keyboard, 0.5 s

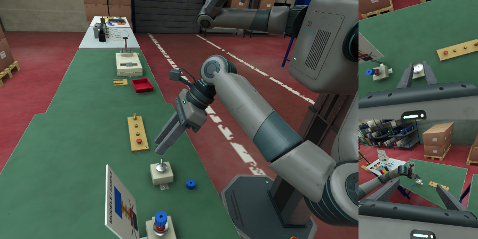R 153 29 775, -46 53 -72, -67 33 67, 128. L -32 380 445, -53 84 -8, -15 0 99, 32. Camera 496, 3 54 84, 100 -6 0

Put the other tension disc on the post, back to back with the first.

L> d2 f11 s4 x5
